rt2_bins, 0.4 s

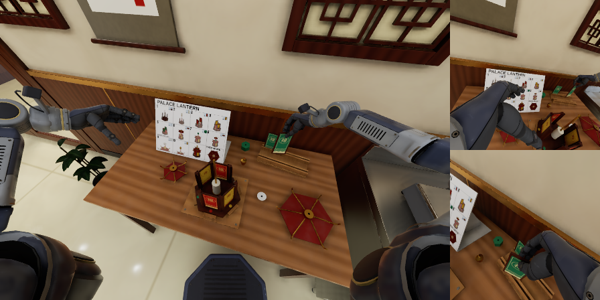R 613 -270 248, -5 33 -94, 100 3 -4, 1, tips 15 38 124, 23 54 125, 6 53 125, -10 41 57, -22 41 51. L 489 323 390, -11 -78 -62, -99 14 0, 96, tips 15 12 123, 21 -106 124, 4 -106 125, -13 -107 122, -28 -104 102. Base. Camera 110 1 742, 64 0 -77, 1 -100 0

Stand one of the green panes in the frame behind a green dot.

0 140 180 146 132 132 184 255 128 128 128 128 128 128 128 128 128 128 128 128 128 128 128 128 128 128 128 128 128 0 128 128 128 128 128 128 128 128 128 128 128 128 128 128 128 128 128 128
